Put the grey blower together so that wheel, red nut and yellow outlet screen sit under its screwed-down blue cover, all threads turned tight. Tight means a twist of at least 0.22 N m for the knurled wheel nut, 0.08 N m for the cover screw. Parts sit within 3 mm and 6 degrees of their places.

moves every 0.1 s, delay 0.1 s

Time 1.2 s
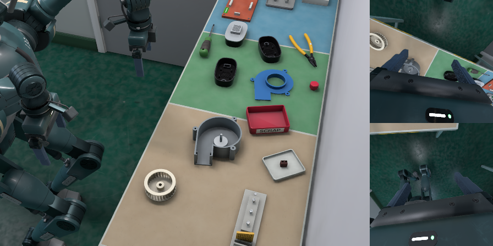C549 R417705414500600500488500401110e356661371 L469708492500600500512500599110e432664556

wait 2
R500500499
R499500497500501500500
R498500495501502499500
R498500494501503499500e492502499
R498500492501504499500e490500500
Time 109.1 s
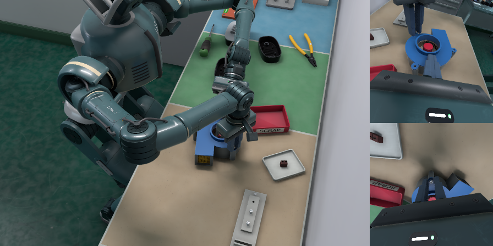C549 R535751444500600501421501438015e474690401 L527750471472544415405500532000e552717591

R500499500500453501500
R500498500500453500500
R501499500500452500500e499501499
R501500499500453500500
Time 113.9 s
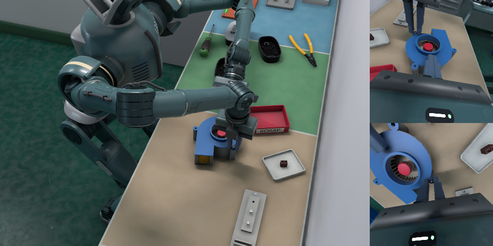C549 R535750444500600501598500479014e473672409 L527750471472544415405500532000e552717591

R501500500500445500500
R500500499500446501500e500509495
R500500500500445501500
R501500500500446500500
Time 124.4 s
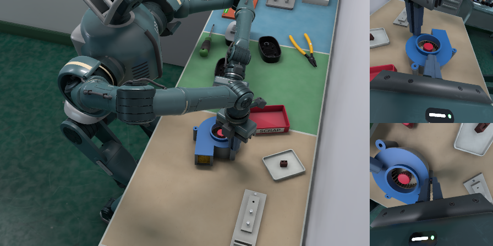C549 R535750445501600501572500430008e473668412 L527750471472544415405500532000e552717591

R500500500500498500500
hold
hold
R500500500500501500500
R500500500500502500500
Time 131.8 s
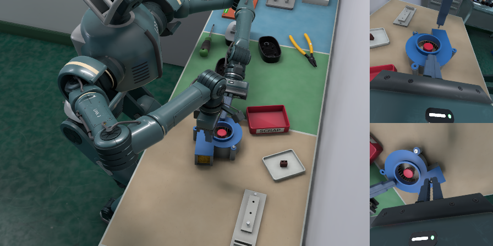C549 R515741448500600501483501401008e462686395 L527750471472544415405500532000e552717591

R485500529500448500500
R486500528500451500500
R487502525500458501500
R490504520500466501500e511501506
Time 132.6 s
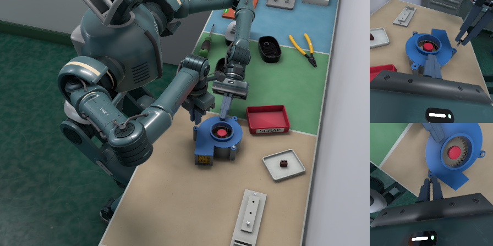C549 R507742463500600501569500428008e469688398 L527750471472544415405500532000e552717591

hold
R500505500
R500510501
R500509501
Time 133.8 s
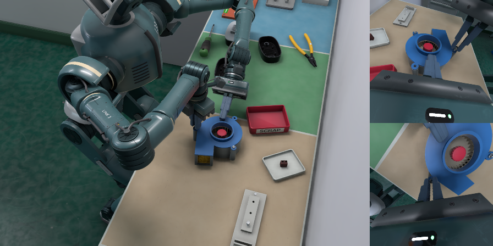C549 R507748464500600501569501427008e470691398 L527750471472544415405500532000e552717591

hold
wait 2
R501501500
R501503500
R500506500
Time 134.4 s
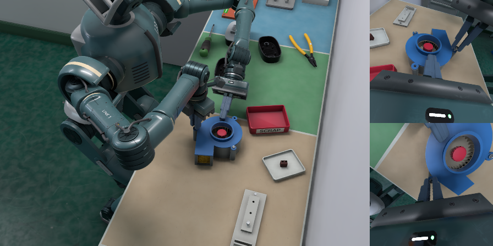C549 R507748464500600501569500428008e470691398 L527750471472544415405500532000e552717591

R500506500
R500504500500504500500
R501502500500523500500
R501501500500543500500e500493502
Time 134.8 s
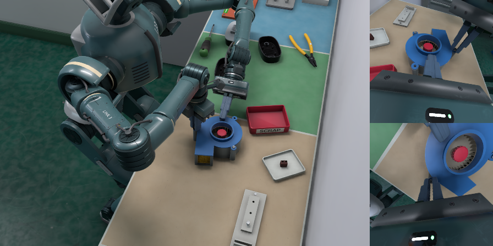C549 R507750464500600501564500424008e470691398 L527750471472544415405500532000e552717591

R501501500500552500500
R500501499500555500500
R500501499500555500500e499491503
R500501499500555500500
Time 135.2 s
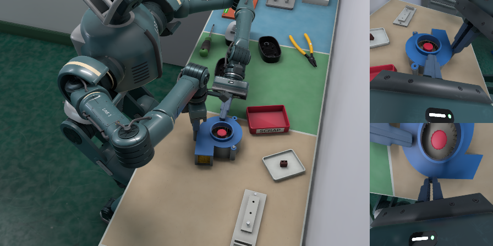C549 R506750464500600501493501400008e470688399 L527750471472544415405500532000e552717591

R500501499500554500500
R500501499500554500500e499491503
R500501499500554500500
R500501499500555500500
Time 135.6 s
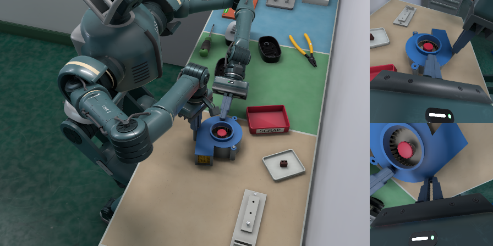C549 R507750464500600501422501437008e469684400 L527750471472544415405500532000e552717591

R500501499500554500500e498490503
R500501499500554500500
R500501499500554500500
R500501499500554500500e498489504
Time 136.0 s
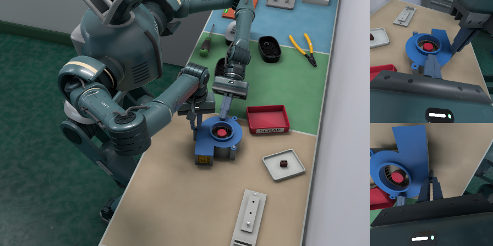C549 R507750464500600501400500503008e469681401 L527750471472544415405500532000e552717591

R499501499500554500500
R499501499500554500500
R499501500500554501500e500488507
R499501500499555501500
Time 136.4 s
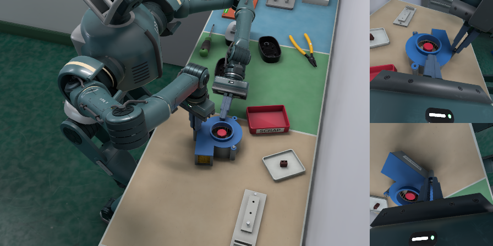C549 R507750464501600501441499581008e468675403 L527750471472544415405500532000e552717591

R500501500499554500500
R500501500500554500500
R500501500500554500500e498487507
R500501500500554500500
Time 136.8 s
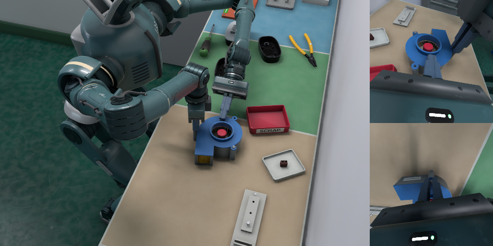C549 R507750464500600501519499598008e467670405 L527750471472544415405500532000e552717591

R500501500500554500500
R500501500500554500500e498485510
R500501500500554500500
R500501500500555500500
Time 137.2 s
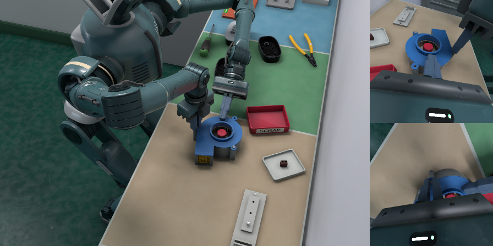C549 R507750464500600501578499562008e466666408 L527750471472544415405500532000e552717591

R500501500500554500500
R500501500500550500500
R500501500500531500500
R501501500500511500500
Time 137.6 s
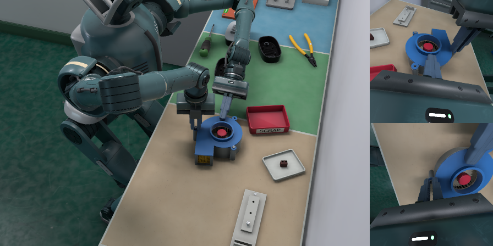C549 R507750464500600501599500487008e465660413 L527750471472544415405500532000e552717591

hold
hold
R501501500500498500506
R500501500500493500500
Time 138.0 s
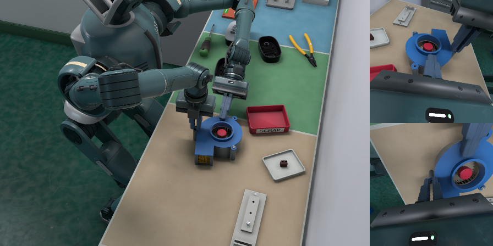C549 R506750464500600501597500477008e465659414 L527750471472544415405500532000e552717591

R500500500500475500500e501505496
R501499500500456500500
R501500500500447500500
R501500499500446500500
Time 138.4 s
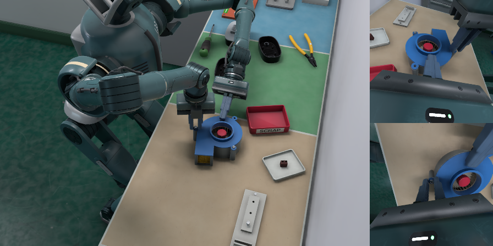C549 R506750464500600501599500513014e466661412 L527750471472544415405500532000e552717591

R500500500500446500500
R500500500500446500500e502513492
R500500500500446501500
R500500500500446501500
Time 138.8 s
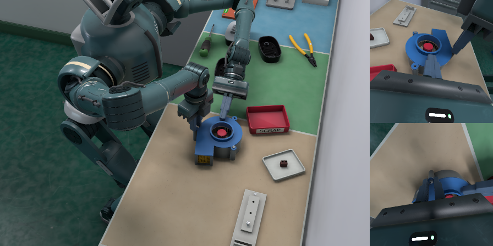C549 R506750464500600500551500586014e467669406 L527750471472544415405500532000e552717591

R501500499501446500500e501512493
R500500499501446500500
R500501500500446500500
R500501500500447500500
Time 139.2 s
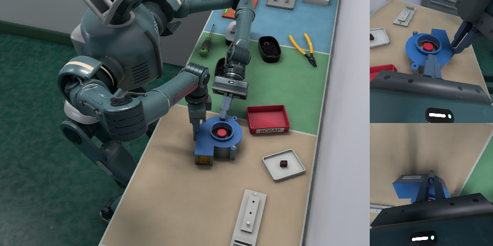C549 R507750464500600501481499598014e467673404 L527750471472544415405500532000e552717591

R501500500500446500500e502510496
R500500500500445500500
R500500500500446500500
R500501500500447501500e502509497
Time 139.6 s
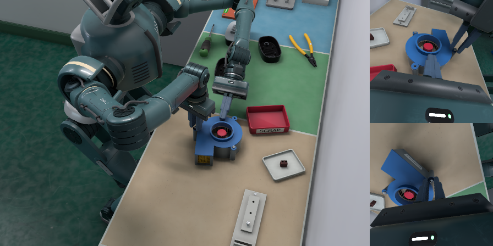C549 R506750464500600501416500554014e468678401 L527750471472544415405500532000e552717591

R500501500500446501500
R501500500500445500500
R501500500500446500500e501508497
R500500500500447500500
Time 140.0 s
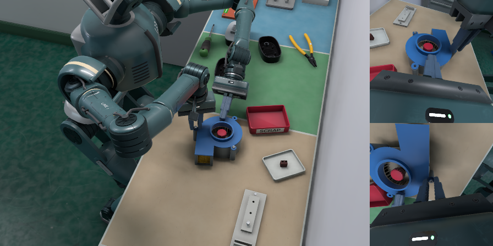C549 R507750464500600500406500466014e469684400 L527750471472544415405500532000e552717591

R500500500500446501500
R500501499500445501500e501507498
R501501500501447500500
R500500500500446500500
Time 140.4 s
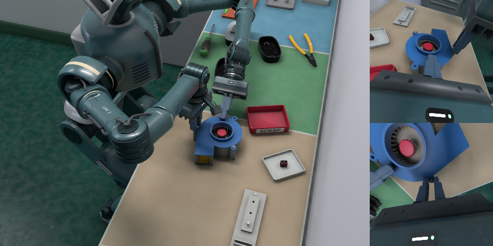C549 R507750464500600501460501409014e470687399 L527750471472544415405500532000e552717591

R500500499500446500500
R501501500500446500500e501506499
R500501500500446500500
R500501500500450500494
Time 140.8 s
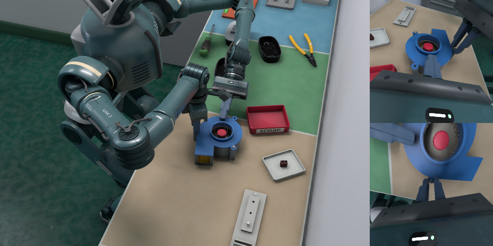C549 R507750464500600501538501408014e470691398 L527750471472544415405500532000e552717591

R500501500500469500500
R501500500500494500496
R500500500500521500500e500494502
R500500500500542500500
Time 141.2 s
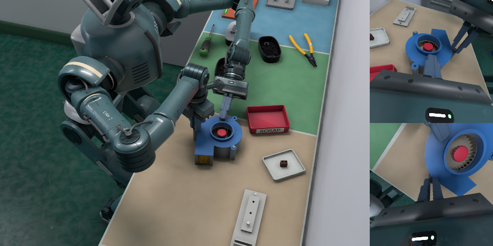C549 R506750464500600501568500426008e470692398 L527750471472544415405500532000e552717591

R500500500500550500497
R501500500500552500500e500492503
R501500500500552500500
R501500500500552500500
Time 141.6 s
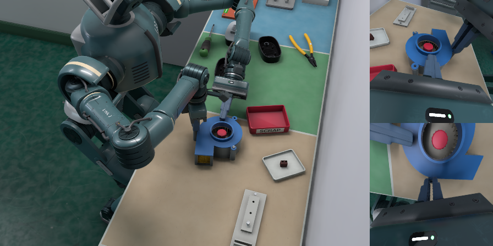C549 R506750464500600501506501400008e470689399 L527750471472544415405500532000e552717591

R501500500500552500500e499491502
R501500500500552500500
R500500499500552500500
R500500499500552500500e498491502
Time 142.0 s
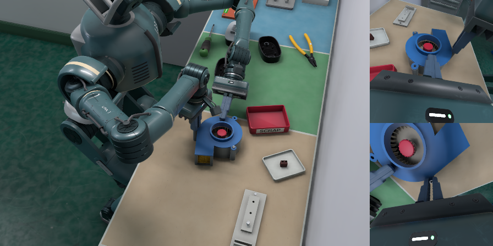C549 R506750464500600501427501432008e469685399 L527750471472544415405500532000e552717591

R500500499500552500500
R500500499500551500500
R500500499499552500500e499490504
R500500499499552500500
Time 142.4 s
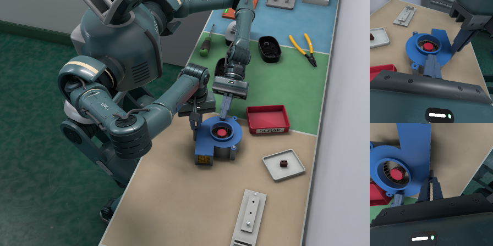C549 R507750464500600501400500493008e469683400 L527750471472544415405500532000e552717591

R500500499500551500500e498489504
R500500499500551500500
R500500499500552500500
R500500499500552500500e498489505
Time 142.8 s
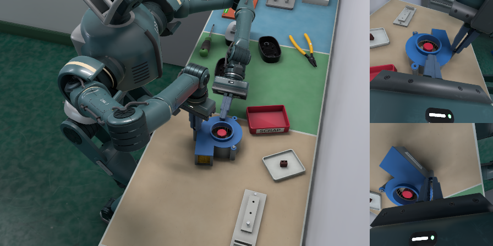C549 R507750464500600501424500565008e468678402 L527750471472544415405500532000e552717591

R500500499499551500500
R499500499499552500500
R499500500500552500500e498488506
R499500500500551500500
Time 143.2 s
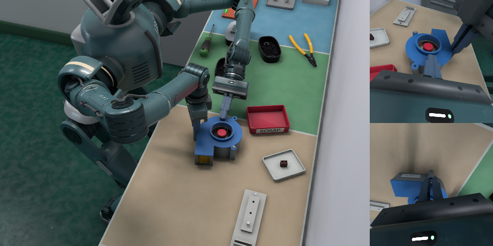C549 R507750464501600501502499600008e467672404 L527750471472544415405500532000e552717591

R499500500500552500500
R499500500500552500500e498486508
R499500500500552501500
R500500500500552500500
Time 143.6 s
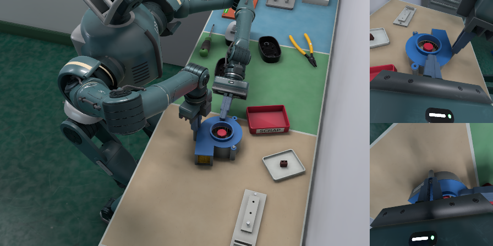C549 R507750464501600501564499577008e467668406 L527750471472544415405500532000e552717591

R500500500500551500500e498485511
R500500500500551500500
R500500500500552500500
R500500500500548500500
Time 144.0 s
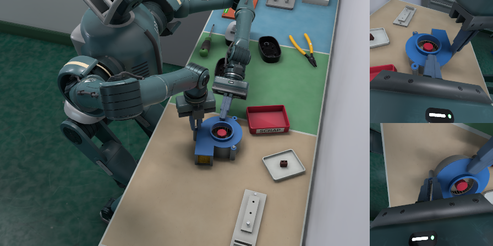C549 R507750464500600501600500500008e465660412 L527750471472544415405500532000e552717591

R500500500500530500500
R500500500500511500500
hold
hold
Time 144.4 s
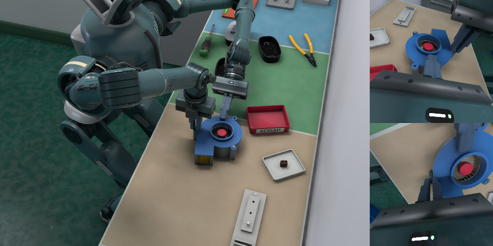C549 R506750464500600501593500464008e465658414 L527750471472544415405500532000e552717591

R500500500500499500506
R500500500500494500500
R500500500500475500500
R501500500500455500500
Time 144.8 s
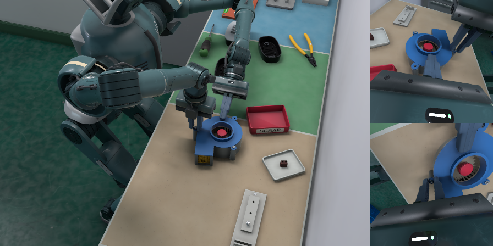C549 R506750464500600501596500472014e465660413 L527750471472544415405500532000e552717591

R501500500500447500500
R500500500500444501500e502514490
R500500499500445501500
R501500500500445500500
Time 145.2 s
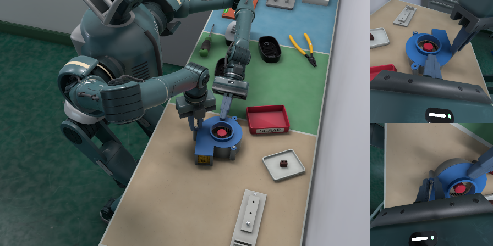C549 R506750464500600501587500549014e466666408 L527750471472544415405500532000e552717591

R501500500500444500500
R500500500500444500500e502512493
R500500500500445500500
R500501500500445500500
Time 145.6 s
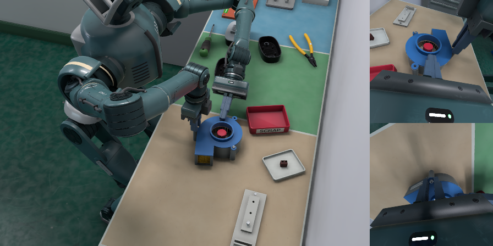C549 R507750464500600500532500595014e467671405 L527750471472544415405500532000e552717591

R500501499500445501500
R500500499500444501500e501510495
R501500500500444500500
R501500500501445500500
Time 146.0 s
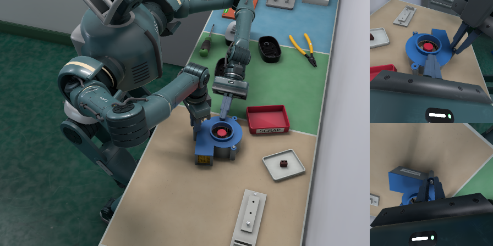C549 R506750464500600500452500588014e468676402 L527750471472544415405500532000e552717591

R500501500501445501500e501510496
R500501500500445500500
R501500500500444500500
R500500500500444500500
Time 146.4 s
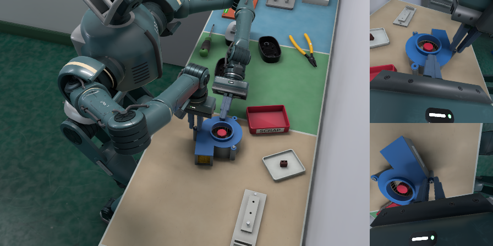C549 R506750464500600501401500513014e469682400 L527750471472544415405500532000e552717591

R500500500500445500500e502508498
R500500500500444500500
R501500500500444500500
R500501499500445501500e501507498
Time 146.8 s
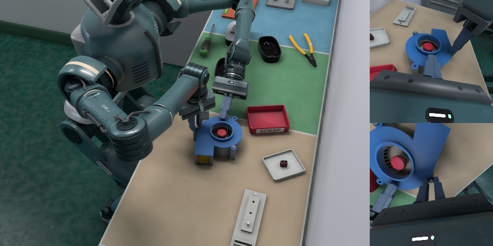C549 R506750464500600501417501444014e469685399 L527750471472544415405500532000e552717591

R500501499500444501500
R500501500500445500500
R501500500500444500500e501507498
R501500500500445500500
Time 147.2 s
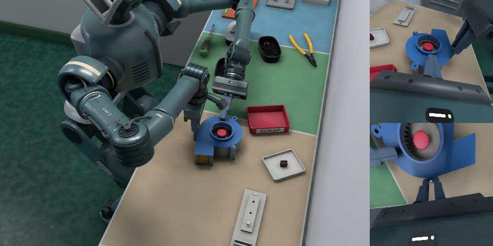C549 R506750464500600501486501401014e470689398 L527750471472544415405500532000e552717591

R500501500500445500500
R500501500500448500494e501504500
R500500500500469500500
R501500500500494500500
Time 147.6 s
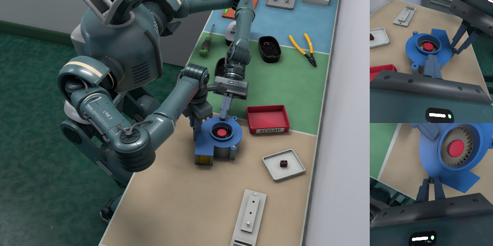C549 R506750464500600501567500426009e470692398 L527750471472544415405500532000e552717591

R500500500500521500497
R500500500500542500500
R500500500500550500497
R501500500500552500500e499493501
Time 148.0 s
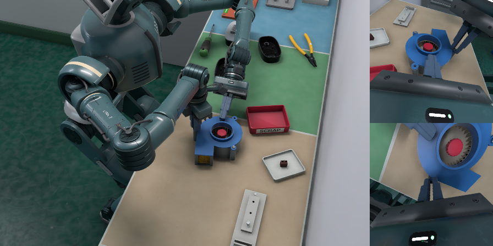C549 R506750464500600501543500410008e470691398 L527750471472544415405500532000e552717591

R501500500500552500500
R501500500500552500500e499491502
R500500500500552500500
R500500500500552500500
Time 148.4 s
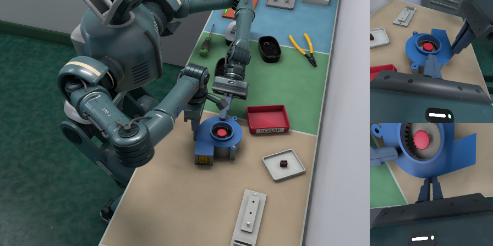C549 R506750464500600501467501406008e470688399 L527750471472544415405500532000e552717591

R500500500500552500500e499491503
R500500500500552500500
R500500499500551500500
R500500499500552500500e498490503
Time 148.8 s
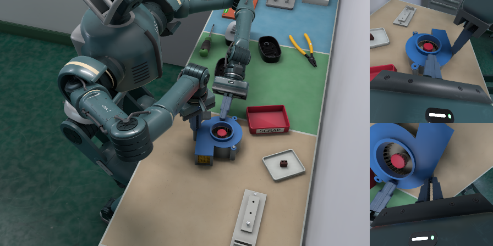C549 R507750464500600501406500465008e469684400 L527750471472544415405500532000e552717591

R500500499500552500500
R500500499500552500500
R500500499499552500500e499490504
R500500499499552500500
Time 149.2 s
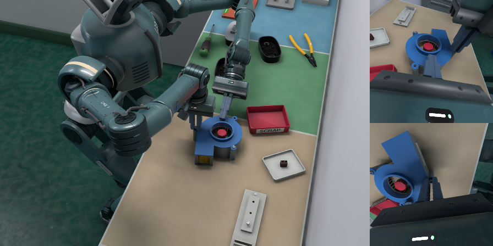C549 R507750464500600501409500541008e469680401 L527750471472544415405500532000e552717591

R500500499500552500500
R500500500500552500500e498488504
R500500500499552500500
R500500500499552500500
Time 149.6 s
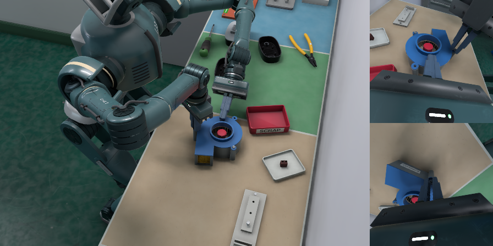C549 R507750464500600501464499593008e468675403 L527750471472544415405500532000e552717591

R500500500500552500500
R500500500500552500500e498487506
R500500500500552500500
R500500500500551500500
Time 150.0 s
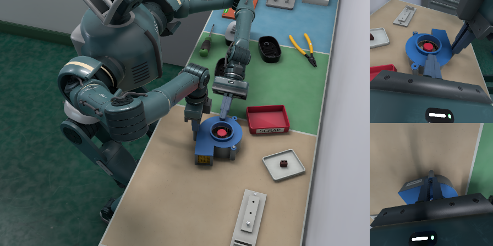C549 R507751464500600501540499592008e467671405 L527750471472544415405500532000e552717591

R500500500500552500500e498486509
R500500500500552500500
R500500500500551500500
R500500500500552500500
